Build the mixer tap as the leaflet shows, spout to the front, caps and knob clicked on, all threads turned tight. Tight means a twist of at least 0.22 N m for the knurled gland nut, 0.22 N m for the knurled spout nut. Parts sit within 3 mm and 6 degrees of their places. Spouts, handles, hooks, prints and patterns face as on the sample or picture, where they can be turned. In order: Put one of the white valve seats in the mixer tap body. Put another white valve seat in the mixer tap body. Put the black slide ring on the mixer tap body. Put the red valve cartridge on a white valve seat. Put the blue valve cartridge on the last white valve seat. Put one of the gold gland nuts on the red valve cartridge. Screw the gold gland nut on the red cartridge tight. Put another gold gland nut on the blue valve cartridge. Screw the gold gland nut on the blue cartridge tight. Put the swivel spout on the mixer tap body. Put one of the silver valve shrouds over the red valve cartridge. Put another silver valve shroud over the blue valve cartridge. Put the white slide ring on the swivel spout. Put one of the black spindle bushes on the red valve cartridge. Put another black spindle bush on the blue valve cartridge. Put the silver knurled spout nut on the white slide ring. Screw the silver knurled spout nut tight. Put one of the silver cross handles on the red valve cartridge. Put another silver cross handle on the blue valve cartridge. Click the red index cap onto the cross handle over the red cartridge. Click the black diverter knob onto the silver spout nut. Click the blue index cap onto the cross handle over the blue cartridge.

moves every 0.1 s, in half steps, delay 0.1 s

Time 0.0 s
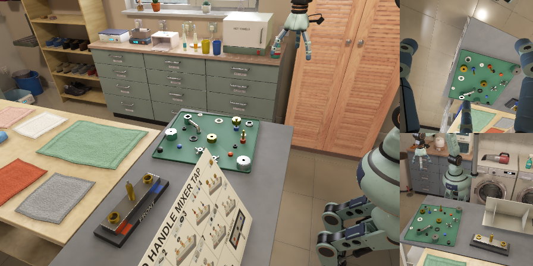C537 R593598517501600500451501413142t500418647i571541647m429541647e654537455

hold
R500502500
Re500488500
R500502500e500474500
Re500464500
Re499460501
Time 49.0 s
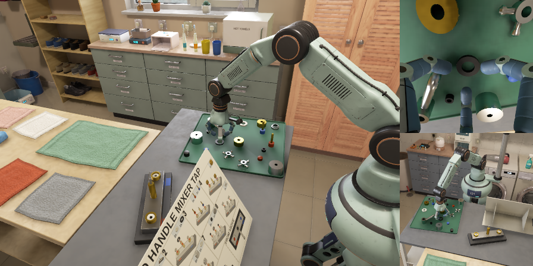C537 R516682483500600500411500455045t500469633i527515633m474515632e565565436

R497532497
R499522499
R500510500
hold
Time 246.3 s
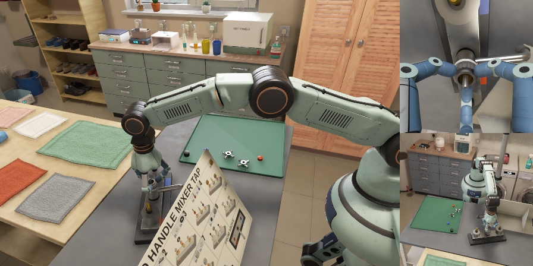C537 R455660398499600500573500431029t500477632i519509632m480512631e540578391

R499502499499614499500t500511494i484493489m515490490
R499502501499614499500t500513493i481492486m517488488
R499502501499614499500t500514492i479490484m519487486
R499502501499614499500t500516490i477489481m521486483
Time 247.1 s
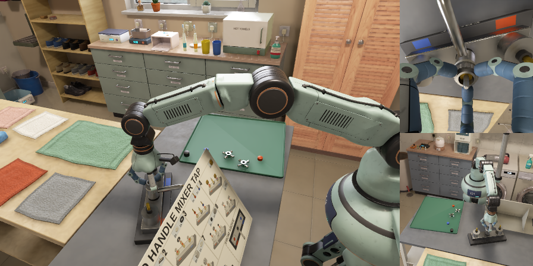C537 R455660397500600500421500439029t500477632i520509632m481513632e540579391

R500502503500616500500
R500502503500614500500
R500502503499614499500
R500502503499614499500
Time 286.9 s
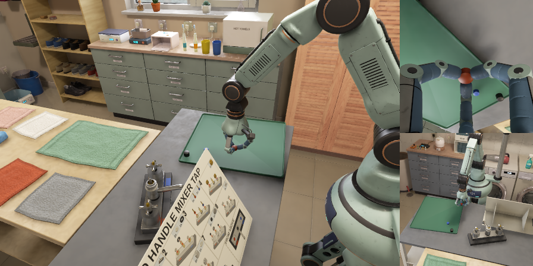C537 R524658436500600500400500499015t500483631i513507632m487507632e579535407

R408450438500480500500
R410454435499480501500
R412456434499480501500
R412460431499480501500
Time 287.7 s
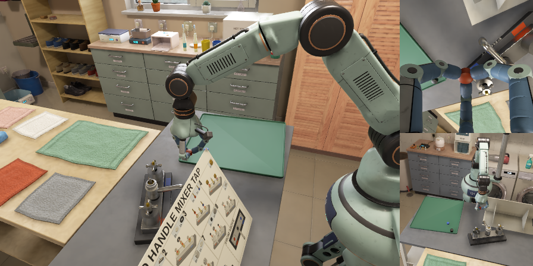C537 R485638407501600500405501470015t500483631i513507632m487507632e564544395

R418488412499480501500
R422502413499482501500
R426516414499484501500
R441536428499484501500
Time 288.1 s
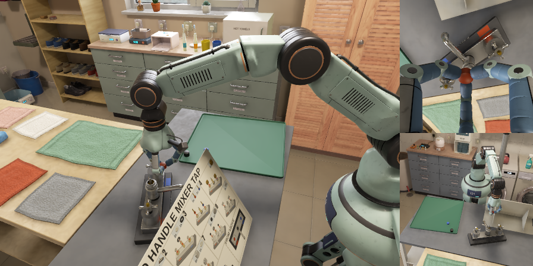C537 R467635388501600501410501456015t500483631i513507632m487507632e551558386

R458554445499484501500
R474556466500486503500
R488546486500488503500
R496530496499492501500
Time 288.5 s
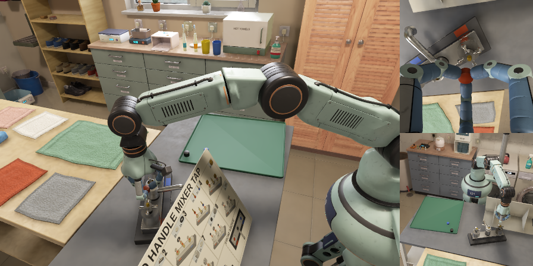C537 R456646375501600501417501445015t500483631i513507632m487507632e542574380

hold
hold
hold
R501502501
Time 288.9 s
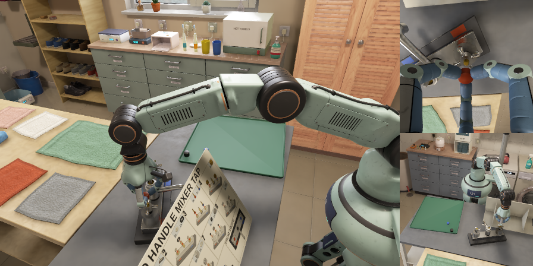C537 R456649375500600500418500443015t500483631i513507632m487507632e541574380

R500512500501500501500
R500522500504500504500i489494493m511493491
R500526497503500506500
R501526499503500506500
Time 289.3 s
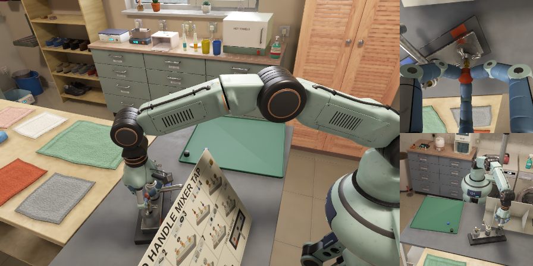C537 R456652375498600502418500443015t500483631i513507632m487507632e542573380

R500522500
R500518500
R500514500
R500510500
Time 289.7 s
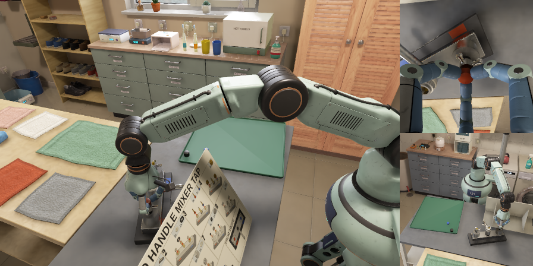C537 R456657375497600503418499443015t500483631i513507632m487507632e542573379

R500506500
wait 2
Rt500514490i481489484m519488483
R500504500t500523481i472484469m528483468
R500508500t500526478i469482463m531482462
R500514500
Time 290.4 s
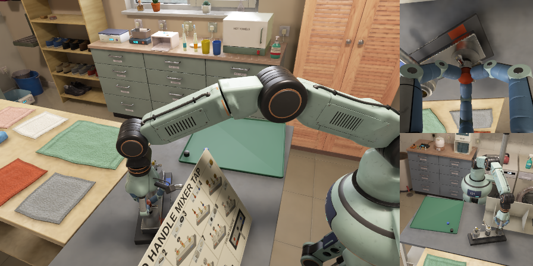C537 R456658375497600503418499443015t500484631i513507631m487507631e542574379

R500520500m531481462
R500526500
R500530500i469482462m532482462
R500534500
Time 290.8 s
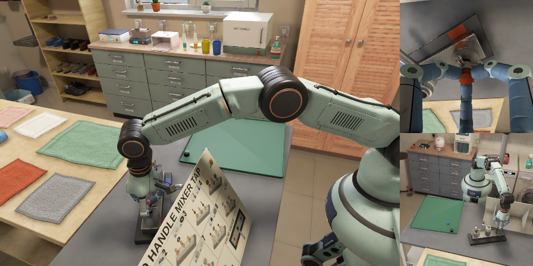C537 R456658375496600503418498443015t500484631i513508631m487508631e542574379

hold
hold
R500522500
R499510501
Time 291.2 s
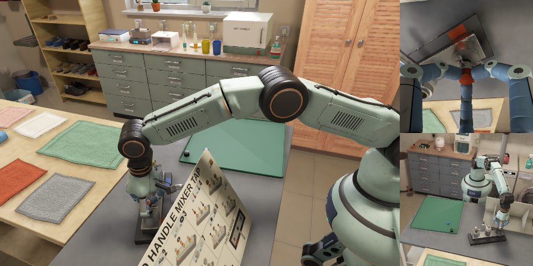C537 R456658375496600503418498443015t500484630i513508631m486508631e542574379

R500504500
R500498500
hold
R500498500
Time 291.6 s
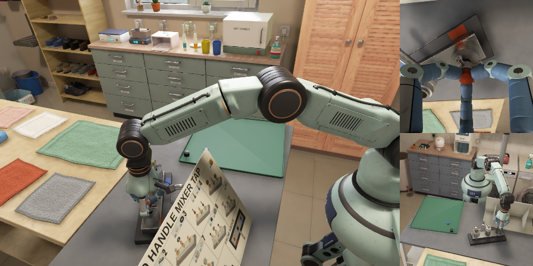C537 R456658375497600503418499443015t500484631i513508632m487508632e542574379

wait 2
Rt500514490i480488484m520488484
Rt500500499i499500500m501500500
Rt500498500i501501500m499501500
Rt500496500i503502500m497502500
Rt500494500i506503499m494503499
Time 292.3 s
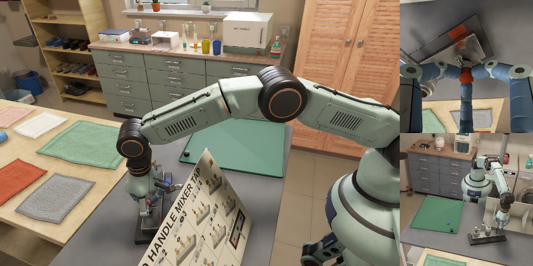C537 R456658375496600503418499443020t500482632i515509632m485509632e542574379

Rt500494501i506503500m493504500
Rt500496501m496502501
Rt500499501i502501501m498501501
R500490500
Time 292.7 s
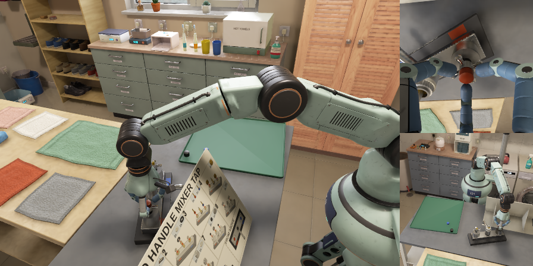C537 R456658375497600503418499443031t500476632i520512632m480512633e542574379

R500472500
R502456507500502500500
R505452521500506500500
R511462548500512500500
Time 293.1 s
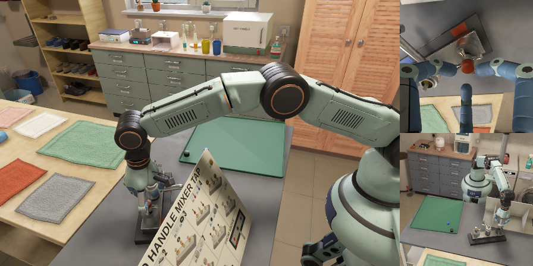C537 R456651376496600503417499444031t500477633i521512633m480512633e543571380

R519484580499518499500
R526504602499522499500
R530516613499526499500
R530522616499528499500
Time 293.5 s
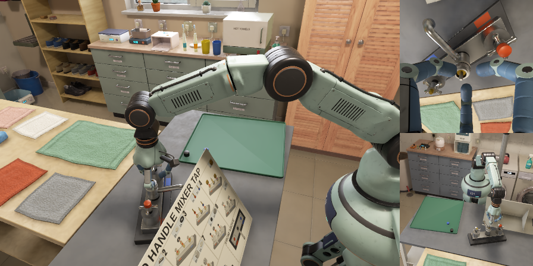C537 R462649397497600502409499459031t500477633i521512633m480512633e547564390

R528528615499530499500
R528532612499530499500
R528536612500532500500
R528536609500532500500
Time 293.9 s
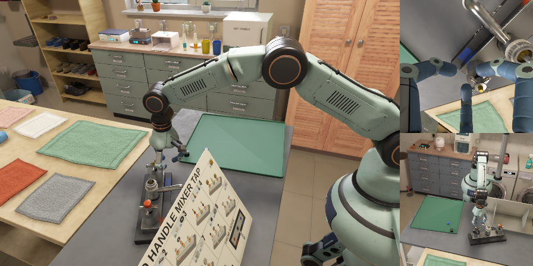C537 R468656422498600501402498481031t500477633i521512633m480512633e549564403

R529538610499532499500
R528540609499530499500
R528542606500528500500
R528544601501528499500
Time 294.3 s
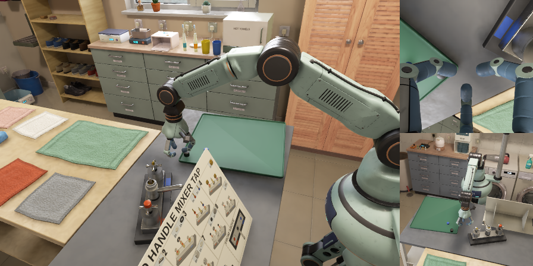C537 R474664443499600500400499502031t500477633i521512633m480512633e550568412

R523540588501526499500
R518536570500524500500
R511528545500522500500
R505520524500516500500
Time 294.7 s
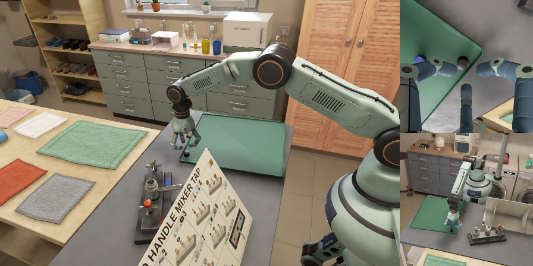C537 R479673462500600500403500523031t500477633i521512633m480512633e550577424

hold
R501502501
hold
hold
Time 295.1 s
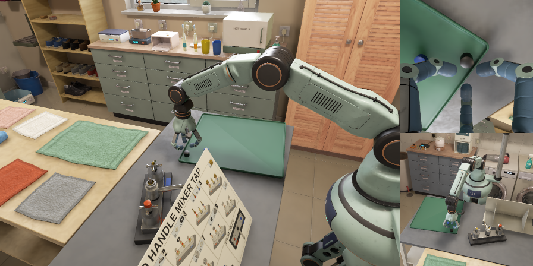C537 R480674463500600500403500526031t500477633i521512633m480512633e550577424

R500514500
R500530500
R501544499
R501546499
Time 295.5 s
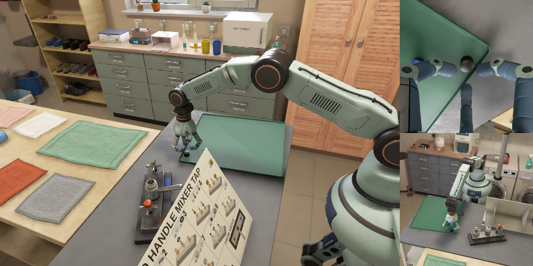C537 R480679463500600500403500526031t500477633i521512633m480512633e549580425

R500536500
R500522500
R500510500
hold
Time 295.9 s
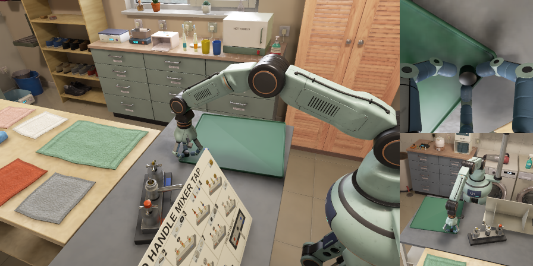C537 R480685463500600500403500526031t500477633i521512633m480512633e548584425

R500500500
hold
Rt500506500i496498500m505497500
hold
Ri496498500
Rt500504500i495497500m505497500
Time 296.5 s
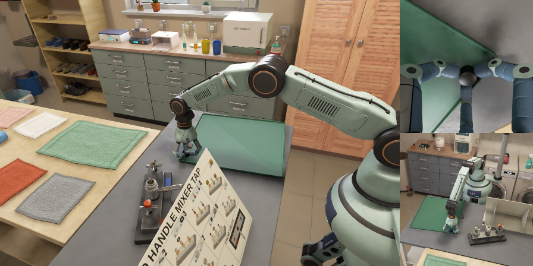C537 R480685463500600500403500526023t500482633i518510633m483510633e548583425

Rt500500499i497498498m503498498
Rt500503497i493496495m508496495
Rt500507494i488493491m512493490
Rt500509494i487493491m513493490
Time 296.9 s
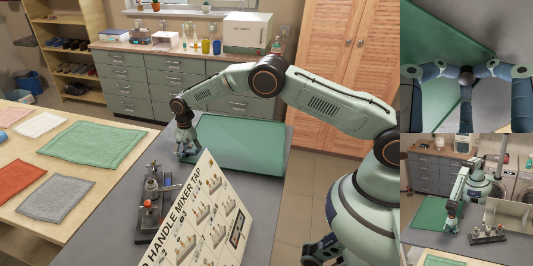C537 R480685463500600500403500526020t500482632i516509632m484508632e548583425

R499498499i488494492
R500484494m512494492
R502468486
R504454460500496497500
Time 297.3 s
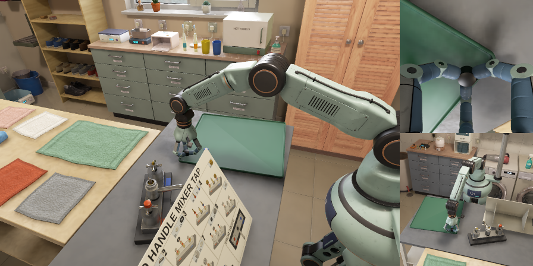C537 R480682461500600500403500526019t500483631i516509632m485508631e549580424

R502446435500492497500
R499446418500488500500
R496450412500488500500
R490452413500488500500
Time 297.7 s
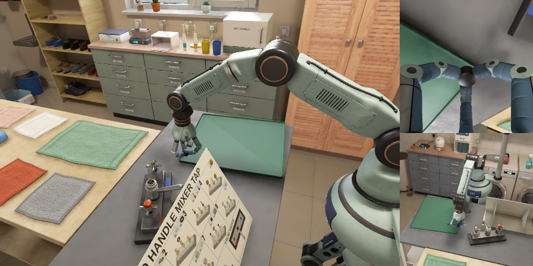C537 R480671447500600501402500519019t500483631i516509632m485508631e550571417

R484452413499486499500
R479454413499484499500
R472456412499484499500
R465456414499486501500
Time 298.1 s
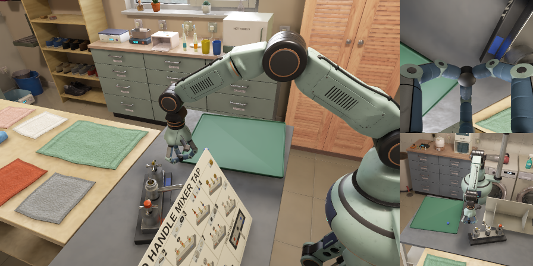C537 R475660425500600501400500507019t500483631i516509632m485508631e551562405

R459458420499486501500
R452462422499486499500
R448464423499486499500
R446468429500486500500
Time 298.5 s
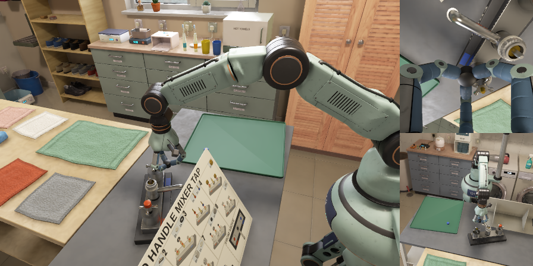C537 R465651408500600500400500496019t500483631i516509632m485508631e547565396

R447476439500486500500
R461488457499488501500
R475498474499492501500
R487500488
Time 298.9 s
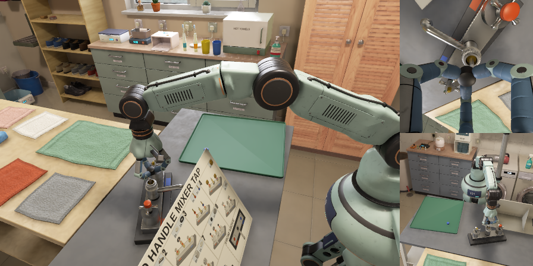C537 R456648398500600500401500488019t500483631i516509632m485508631e541575391

R496502496500498500500
hold
hold
R499508501
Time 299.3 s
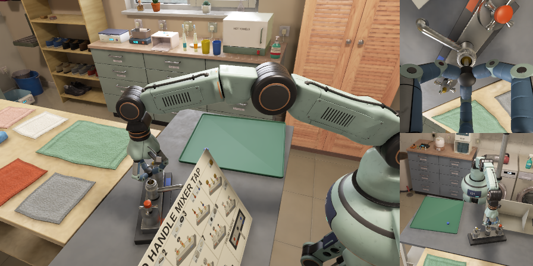C537 R455648398500600500401500487019t500483631i516509632m485508631e541576391

R499514501499500499500
R501518501497500497500
R501518501
R500518500
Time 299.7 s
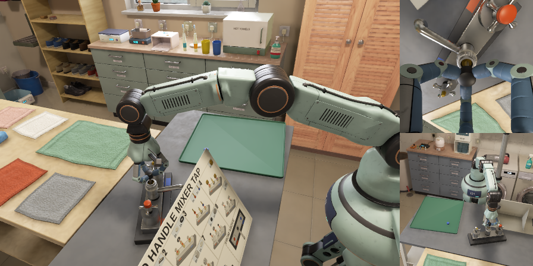C537 R455651398501600499401501487019t500483631i516509632m485508631e540578391

R500516500
R500512500
R500510500
hold
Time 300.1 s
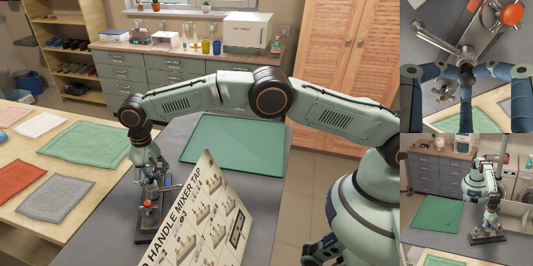C537 R455654398501600499401501487019t500483631i516509632m485508631e540579391

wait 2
R500502500t500510494i485491489m515492490
Rt500519486i475486476m525486477
R500508500t500525479i469482464m531482465
R500514500
R500520500t500525479
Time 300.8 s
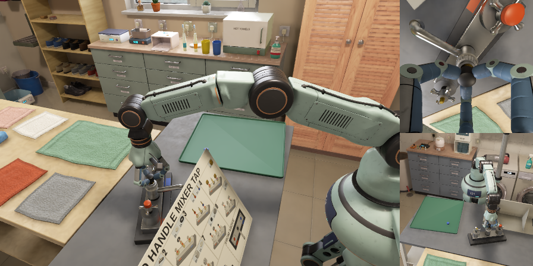C537 R455654398501600499401501487019t500483631i516509631m485508631e540579391

R500526500500500497500i468482464
R499528501m532482464
R499532501
R499534501
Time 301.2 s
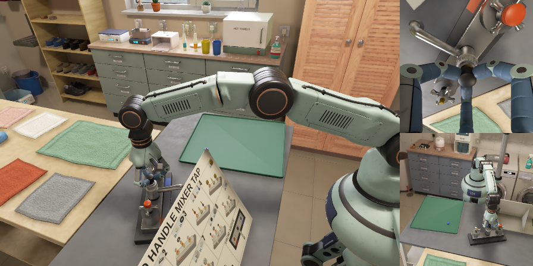C537 R455655398501600499401501487019t500484630i516509631m485509631e539579392

hold
hold
R497522500
R497510500
R499502501
